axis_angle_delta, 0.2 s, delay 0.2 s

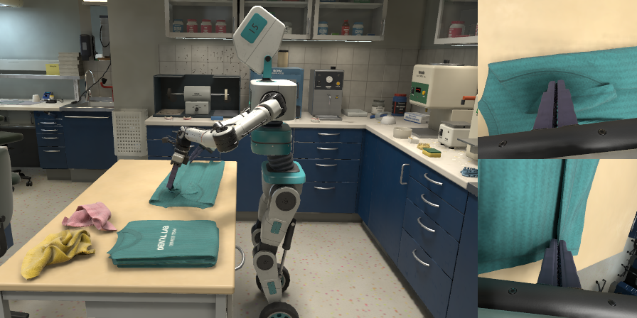R 482 -279 826, 65 0 -76, 76 0 65, 3. L 514 215 845, 32 0 -95, 0 -100 0, 3. Base. Camera 203 1936 1442, 0 -97 -26, -100 0 2

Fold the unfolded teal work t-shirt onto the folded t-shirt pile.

right position: 0.0 0.0 0.0; rotation: 0.00 -0.95 0.30 0.1; gripper: 0.0
left position: 2.8 0.0 -1.2; rotation: -0.01 1.00 0.00 10.1; gripper: 0.0
base: 0.0 0.0 0.0
